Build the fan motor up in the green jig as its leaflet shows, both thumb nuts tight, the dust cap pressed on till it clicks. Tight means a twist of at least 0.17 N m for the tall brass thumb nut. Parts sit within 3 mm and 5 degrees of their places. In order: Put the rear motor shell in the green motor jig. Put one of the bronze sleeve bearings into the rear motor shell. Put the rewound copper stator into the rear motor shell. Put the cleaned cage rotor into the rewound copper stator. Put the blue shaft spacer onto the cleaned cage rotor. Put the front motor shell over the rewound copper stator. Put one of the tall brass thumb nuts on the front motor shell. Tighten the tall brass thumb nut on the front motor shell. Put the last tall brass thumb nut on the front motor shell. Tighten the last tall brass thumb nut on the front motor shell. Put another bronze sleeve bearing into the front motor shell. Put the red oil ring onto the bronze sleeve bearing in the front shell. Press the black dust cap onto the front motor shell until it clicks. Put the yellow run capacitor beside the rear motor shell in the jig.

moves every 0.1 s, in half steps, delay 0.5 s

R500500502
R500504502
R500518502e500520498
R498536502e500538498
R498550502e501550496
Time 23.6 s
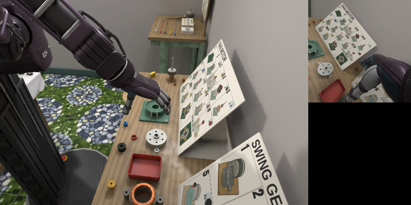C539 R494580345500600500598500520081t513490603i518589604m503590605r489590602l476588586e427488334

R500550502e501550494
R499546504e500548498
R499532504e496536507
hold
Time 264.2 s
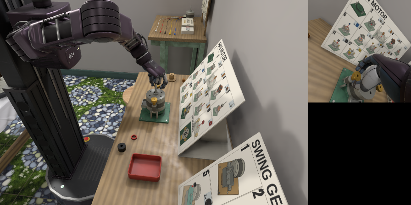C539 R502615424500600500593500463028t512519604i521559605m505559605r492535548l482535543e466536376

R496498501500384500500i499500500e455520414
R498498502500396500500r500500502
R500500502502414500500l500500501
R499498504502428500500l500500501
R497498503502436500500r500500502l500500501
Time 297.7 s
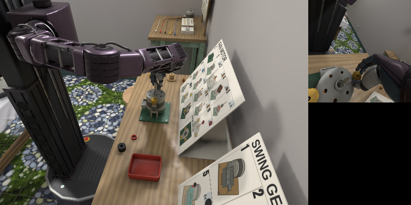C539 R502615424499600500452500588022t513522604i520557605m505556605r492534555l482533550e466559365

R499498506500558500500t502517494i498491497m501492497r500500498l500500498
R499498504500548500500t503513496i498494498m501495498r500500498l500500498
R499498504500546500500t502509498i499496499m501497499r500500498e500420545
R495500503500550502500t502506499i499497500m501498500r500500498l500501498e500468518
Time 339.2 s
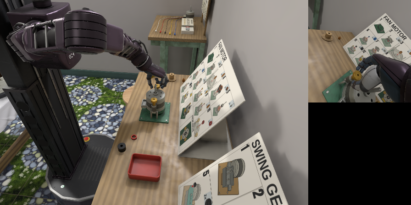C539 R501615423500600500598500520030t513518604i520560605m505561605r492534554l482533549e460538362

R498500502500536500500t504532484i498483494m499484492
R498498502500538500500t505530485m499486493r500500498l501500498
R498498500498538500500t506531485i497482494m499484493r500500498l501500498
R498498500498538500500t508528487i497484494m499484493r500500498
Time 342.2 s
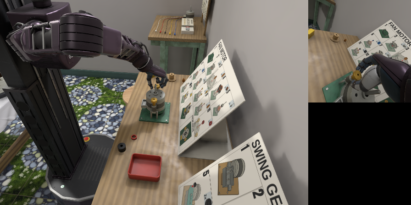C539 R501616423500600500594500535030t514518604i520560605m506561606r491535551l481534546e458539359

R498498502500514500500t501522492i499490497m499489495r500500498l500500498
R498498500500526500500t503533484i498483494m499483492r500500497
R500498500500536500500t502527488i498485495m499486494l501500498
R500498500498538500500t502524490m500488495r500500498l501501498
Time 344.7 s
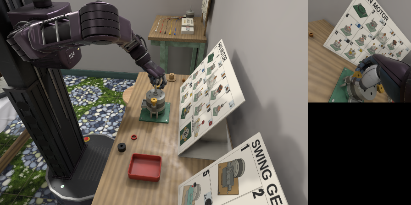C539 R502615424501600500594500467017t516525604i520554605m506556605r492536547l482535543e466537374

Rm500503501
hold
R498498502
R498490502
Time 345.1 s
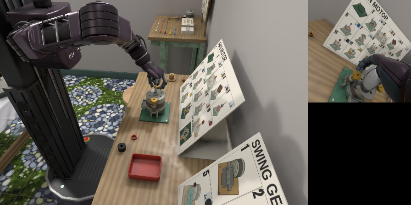C539 R501615423500600500594500467026t509520603i521560605m508559605r492536547l482535543e466537374

R498484502
R498482502m500499500e494484501
R500486502t501500501r500500501l500500501
Rt502499501i500501500m499498499r500497503l501498503
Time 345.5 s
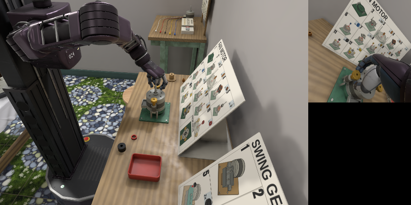C539 R501615423500600500594500467028t509520603i520559605m507562605r492536547l482535543e466537374

Rt503499501r500498505l500498504
Rt503499501m498499500r500499503l500499502
Rr500500502l500500501
Rr500501503l500500501
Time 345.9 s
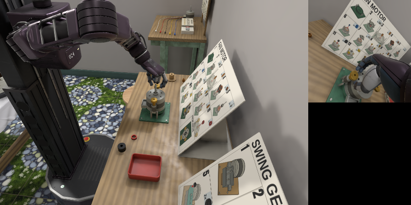C539 R501613423500600500594500467029t509520603i520559605m507563606r492536547l482535543e465535373

hold
Rr500501503l500500501
R499498504r500500502l500500501
Ri499500500l500500501
Rl500500501
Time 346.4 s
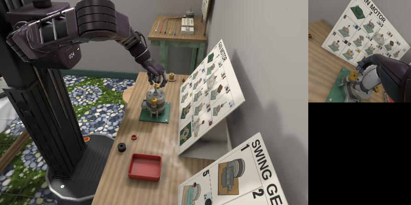C539 R501612423500600500594500467030t512518604i521560605m506561605r492534551l482533546e464534374

Rl501500502
hold
R499498504t500502500i500498500m500498500
R505492513500496500500t501507499m500497499
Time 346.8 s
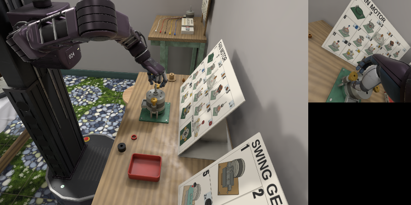C539 R501612423500600500594500467030t512518605i521560605m505561605r492534555l482533548e464534374

R515484526500492500500t500501500m500498500
R529484545500484500500
R541492562500476500500
R553502577500470500500t500499500
R557506584500466500500e527536547
R560512589500464500500e528544551
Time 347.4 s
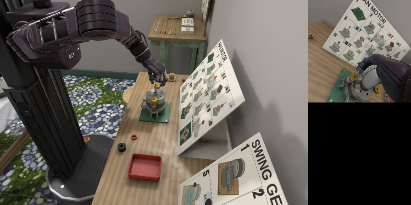C539 R502611424500600500595500467026t512521604i520559605m505559605r492534556l482533550e465534374

R560516589500464498500e526544559
R562522590500464498500e524544569
R560528589502464498500e519548570
R559534587502464498500e515558569
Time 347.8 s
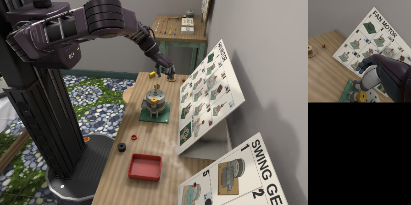C539 R511610437499600500599501485026t512520605i520559605m505558605r492534556l482533550e468535381

R555538584502466498500e512578566
R546546570500468498500e508592557
R537552555500472498500e499596549
R523548534501480496500e497578534
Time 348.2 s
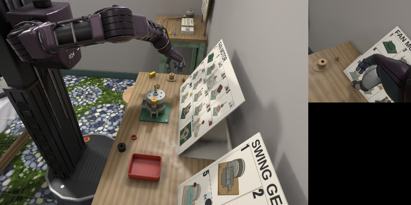C539 R524614454499600499600501510026t512520604i520559605m505558605r492534556l482533550e473544393

R512540519500486498500e495558523
R504522509e494532509
R499510504e496514501
R498502500500500498500e500502498
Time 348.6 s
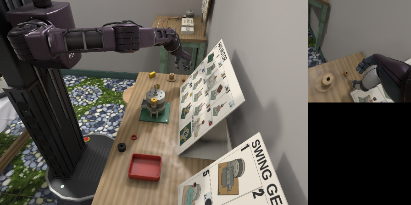C539 R534622470499600499595501532026t512520604i520559605m505558605r492534556l482533550e476558407

R498500500
hold
hold
R500520502
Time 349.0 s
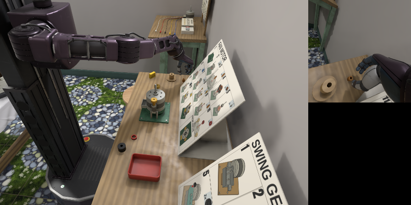C539 R537628473499600500592501540026t512520604i520559605m505558605r492534556l482533550e475570412

R502540500e492542508
R502548500e491550512
R502540502e489542512
R500522502e492526507
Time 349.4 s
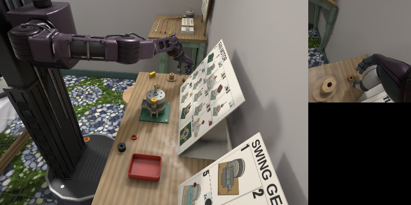C539 R537629473500600500592500540026t512520604i520559605m505558605r492534556l482533550e475570412

R498508502e498510502
hold
hold
hold
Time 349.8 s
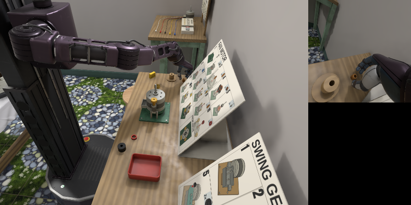C539 R538636473499600500592501540026t512520604i520559605m505558605r492534556l482533550e473577414

hold
hold
R498498500
hold
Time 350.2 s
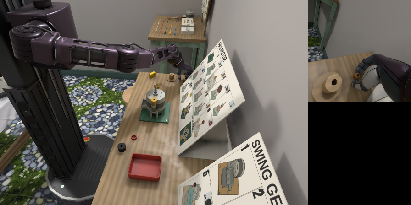C539 R538638473500600500592500540026t512520604i520559605m505558605r492534556l482533550e473580415

hold
R498498500
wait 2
R498498502t500505500i500490500m500495500
R497498503
Rt500505500i500495500m500495500e498506502
Rt500504500i500497500m500495500
Rt500504500m500495500
Rt500504500
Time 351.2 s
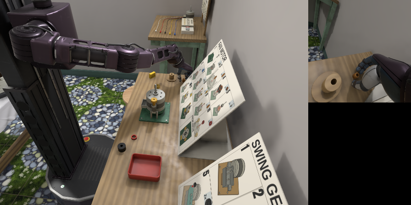C539 R538638473500600500592500540026t512520604i520559605m505558605r492534556l482533550e473580414

Rt500504499i500498499m500498499
Rt501508497i499496498m500496498r500500497l500500498
Rt501508497
Rt501508498i499495499m500496498
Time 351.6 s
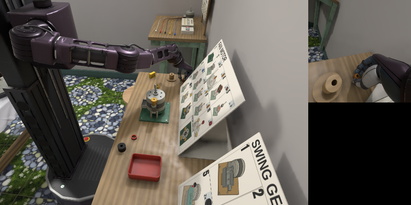C539 R538638474500600500592500540013t513526604i520550605m505552605r492534556l482533550e472580414

Rr500500498l500500498
Rr500500498
Rr500500498l501500498
Rr500500498l501501498
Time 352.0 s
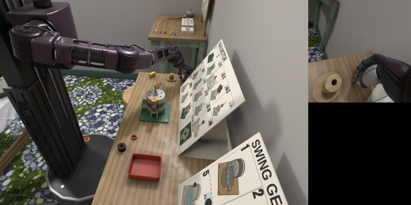C539 R538638473500600500592500540008t513529604i520549605m505549605r492534555l482533549e472580414

hold
R498488500r499500498l500500498
R497466497
R492442490
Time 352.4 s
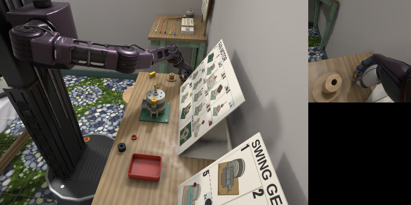C539 R538638473500600500592500540007t513529604i520548605m505549605r492534552l482533547e472580414

R484424478500502500500r500501499l500501499
R476418462
R467418448
R459424436
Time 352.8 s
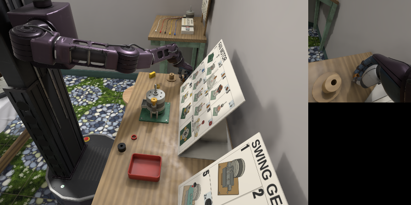C539 R538637473500600500592500540007t513529604i520548605m505549605r492534549l483534544e473580414

R454432428r500501499e493456404
R451440424
R450446419
R447452417
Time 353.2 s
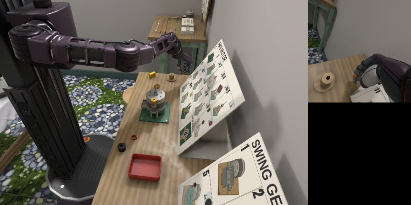C539 R534622468500600500592500539007t513529604i520548605m505549605r492535548l482535543e475573404

R447458417500502502500
R445464414
R444468412e452478413
R444472412e442482409
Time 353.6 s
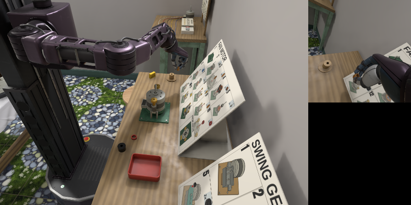C539 R525609453501600500592499539007t513529604i520548605m505549605r492535547l482535543e474565385

R444476412e437484416
R448486419
R454496428500500502500
R465502447
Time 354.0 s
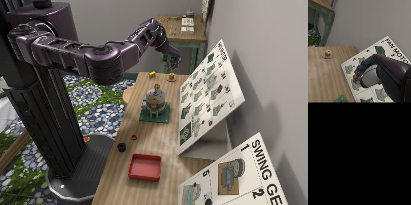C539 R515601436501600500592499538007t513529604i520548605m505549605r492536547l482535543e467561367

R477512466
R487514485
Rm500498499r500501499
hold
